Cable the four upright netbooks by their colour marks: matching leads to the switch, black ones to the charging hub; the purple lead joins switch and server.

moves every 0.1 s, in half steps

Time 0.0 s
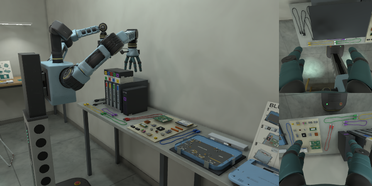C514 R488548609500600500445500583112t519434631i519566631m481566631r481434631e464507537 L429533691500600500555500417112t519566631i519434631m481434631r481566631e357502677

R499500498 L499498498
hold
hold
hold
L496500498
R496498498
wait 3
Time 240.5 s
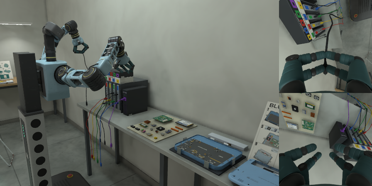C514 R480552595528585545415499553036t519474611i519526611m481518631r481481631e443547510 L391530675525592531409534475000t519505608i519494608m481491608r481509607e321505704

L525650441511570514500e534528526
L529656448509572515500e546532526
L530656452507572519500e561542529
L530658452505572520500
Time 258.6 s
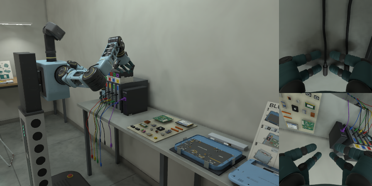C514 R480552595528585545415499553036t519474611i519526611m481518631r481481631e443548510 L420645731500600500558500419015t519515608i519484608m481484609r481516608e352558716

Lt500496501i500504501m500504501r500496501
Lt500496501i500504501m500504501r500496501
Lt500496501i500504501m500504501r500496501
Lt500495500i500505500m500500501r500500501
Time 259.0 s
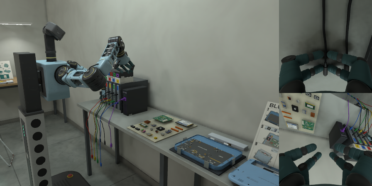C514 R480552595528585545415499553036t519474611i519526611m481518631r481481631e443548510 L420644731500600500558500419005t519510609i519489609m481488609r481512609e352558716

Lt500495500i500505500m500499500r500501500
Lt500495500i500505500
Lt500495500i500505500
Lt500499499i500502499m500502499r500498499
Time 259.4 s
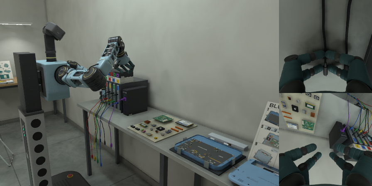C514 R480552595528585545415499553036t519474611i519526611m481518631r481481631e443548510 L420644731500600500558500419000t519506610i519492610m481487609r481513609e352557716

Lt500496496i500507494m500508495r500492495
Lt500493494i500512491m500512492r500488492
Lt500492493i500513490m500513491r500487491
Lt500492494
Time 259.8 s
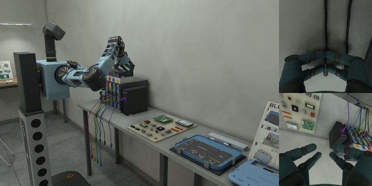C514 R480552595528585545415499553036t519474611i519526611m481518631r481481631e443548510 L420645731500600500558500419000t519506608i519493608m481490608r481511608e352558716

Lm500511492r500489492
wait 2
L496494500
L496488500
L497482499
L497480499
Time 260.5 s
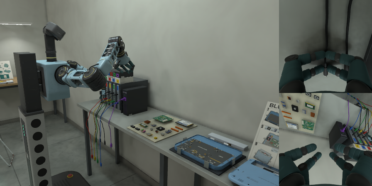C514 R480552595528585545415499553036t519474611i519526611m481518631r481481631e443548510 L420643732500600500558500419000t519506608i519493608m481490608r481511608e351557717

L499484498
hold
hold
hold
hold
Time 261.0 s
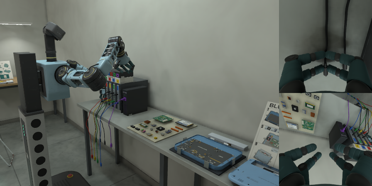C514 R480552595528585545415499553036t519474611i519526611m481518631r481481631e443548510 L420642731500600500558500419000t519506608i519493608m481490608r481511608e351556717

Lt500488490i500517484m500517485r500483485
Lt500484484i500522475m500522477r500478477
Lm500522476r500478476
Lt500485485m500521478r500479478
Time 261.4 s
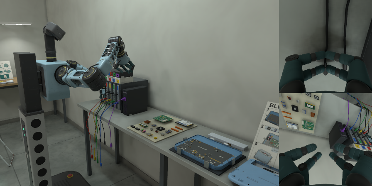C514 R480552595528585545415499553036t519474611i519526611m481518631r481481631e443548510 L420642731500600500558500419000t519505608i519494608m481491607r481509607e351556717

hold
Lt500484484i500522475m500521477r500479477
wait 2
L497474499
L497448499499500498500
L494416494492496495500
L489396490484492493500e459458513
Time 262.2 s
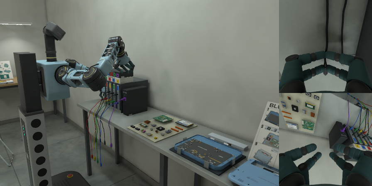C514 R480552595528585545415499553036t519474611i519526611m481518631r481481631e443548510 L420635731501600499559499419000t519505608i519494608m481491607r481509607e348553718

L482374485476488487500e445454517
L476356484469486484500e432450515
L474344483467490480500
L472338484470496481500
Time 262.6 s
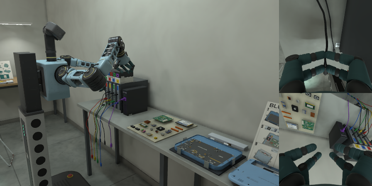C514 R480552595528585545415499553036t519474611i519526611m481518631r481481631e443548510 L417612728510598485563482425000t519505608i519494608m481491607r481509607e337545721

L474336483475508482500
L474336480482520485500
L479336477492534491500e490454492
L482336474501548495500e512442486
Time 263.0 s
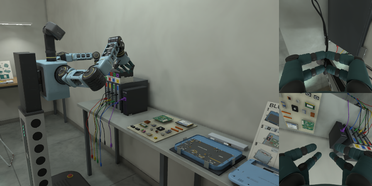C514 R480552595528585545415499553036t519474611i519526611m481518631r481481631e443548510 L413588726517595474557469424000t519505608i519494608m481491607r481509607e330539721

L486340469512560500500
L488346468518568503500
L491358466524572504500
L493370465525574506500
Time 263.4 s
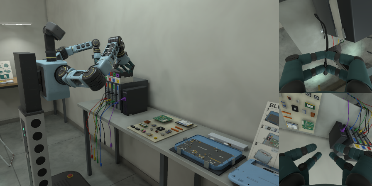C514 R480552595528585545415499553036t519474611i519526611m481518631r481481631e443548510 L411559721508597477523476406000t519505608i519494608m481491607r481509607e335528717

L493380465527574507500e549430457
L492386463530572508500e540418446
L492390463530572508500e527410437
L488396461531572505500e514410431
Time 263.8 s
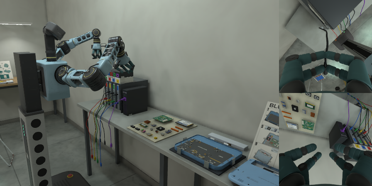C514 R480552595528585545415499553036t519474611i519526611m481518631r481481631e443548510 L410540715498600493482493402000t519505608i519494608m481491607r481509607e342516709

L481404453530572503500e497414432
L471412443530572503500e478428441
L456430431527572502500e459446459
L444448422525572503500e444464477
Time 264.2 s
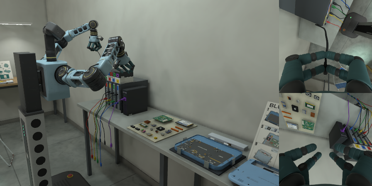C514 R480552595528585545415499553036t519474611i519526611m481518631r481481631e443548510 L406525706497599512443508418000t519505608i519494608m481491607r481509607e338503699

L434470414524574502500e435480492
L429490409522574501500e431492502
L430514407520574502500
L437538410517574501500
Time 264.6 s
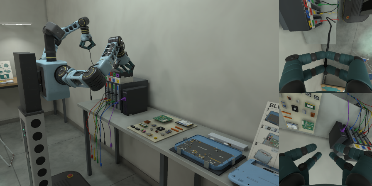C514 R480552595528585545415499553036t519474611i519526611m481518631r481481631e443548510 L397521694503597525417516447000t519505608i519494608m481491607r481509607e327500699

L451566422515576502500
L469588437513576502500
L487606452509576504500e477536535
L499618463507576508500e487540536
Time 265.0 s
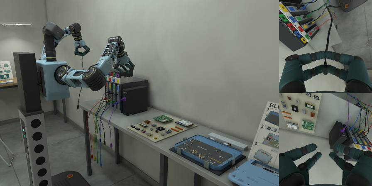C514 R480552595528585545415499553036t519474611i519526611m481518631r481481631e443548510 L390535680516594531402519495000t519505608i519494608m481491607r481509607e320505703

L505626469503576510500e497544537
L506632471502576511500e510554543
L508640470501576513500
L509648472499574514500
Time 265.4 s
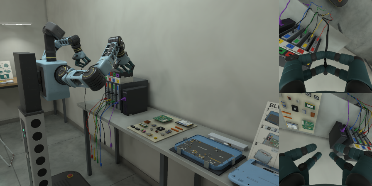C514 R480552595528585545415499553036t519474611i519526611m481518631r481481631e443548510 L392557675522594525408512538000t519505608i519494608m481491607r481509607e321513710

L511654475499570517500
L516656484497562518500e546556531
L532650502499552517500e555554525
L549642524498542515500e558554519
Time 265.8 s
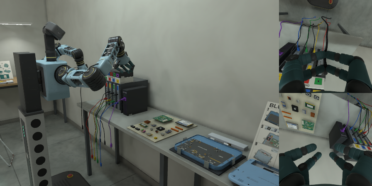C514 R480552595528585545415499553036t519474611i519526611m481518631r481481631e443548510 L395583672520597517428503569000t519505608i519494608m481491607r481509607e329522715

L569630549498530513500e559554516
L580616567498522508500e556554511
L579594569e550544505
L572574566
